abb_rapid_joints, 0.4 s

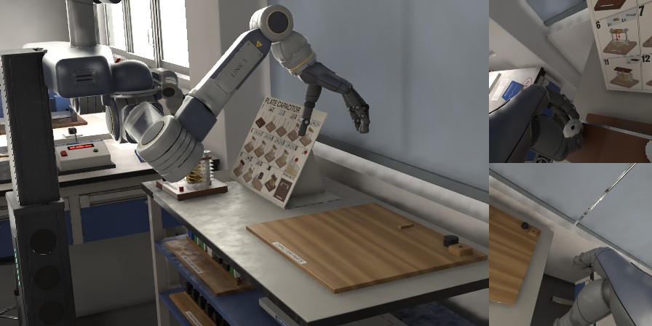R joints 90 91 -48 93 82 -96 14, 401 -490 360, 0 0 -100, 97 -26 0, 96, tips 15 -12 123, 21 106 124, 4 106 125, -13 107 122, -28 104 102. L joints 87 95 -100 97 60 -60 65, 453 514 138, -1 0 -100, -72 -70 1, 20, tips 15 -28 124, 24 -63 126, 6 -64 125, -10 -40 59, -21 -40 54. Torso joints 617. Base. Camera -309 -1741 651, 37 90 -24, 92 -40 -5
T_ROB_R: MoveAbsJ [90.2,90.6,-47.8,92.6,81.8,-96.5,13.8], vmax, fine, tool0;
T_ROB_R: g_MoveTo 96.0;
T_ROB_R: Set_thumb [15.0,-12.1,123.1];
T_ROB_R: Set_index [21.1,105.7,124.2];
T_ROB_R: Set_middle [4.0,106.3,125.3];
T_ROB_R: Set_ring [-12.5,106.7,121.6];
T_ROB_R: Set_little [-28.1,104.4,102.2];
T_ROB_L: MoveAbsJ [87.5,94.7,-100.5,96.9,59.9,-59.9,65.0], vmax, fine, tool0;
T_ROB_L: g_MoveTo 20.0;
T_ROB_L: Set_thumb [15.4,-28.4,124.1];
T_ROB_L: Set_index [24.2,-63.1,125.6];
T_ROB_L: Set_middle [6.2,-63.8,125.1];
T_ROB_L: Set_ring [-9.7,-40.3,59.1];
T_ROB_L: Set_little [-21.4,-40.3,53.7];
Set_torso [616.9];
Set_base [0.0,0.0,0.0];

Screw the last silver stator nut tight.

T_ROB_R: MoveAbsJ [89.9,91.5,-47.4,91.8,82.3,-96.9,13.8], vmax, fine, tool0;
T_ROB_R: Set_thumb [14.9,-12.0,123.1];
T_ROB_L: MoveAbsJ [93.8,94.0,-99.0,90.3,89.1,-44.3,8.1], vmax, fine, tool0;
T_ROB_L: g_MoveTo 5.4;
T_ROB_L: Set_thumb [15.6,-44.0,119.2];
T_ROB_L: Set_index [22.8,-53.1,122.6];
T_ROB_L: Set_middle [6.2,-56.7,122.1];
T_ROB_L: Set_ring [-9.7,-41.9,56.2];
T_ROB_L: Set_little [-21.4,-41.3,51.7];
Set_torso [610.5];
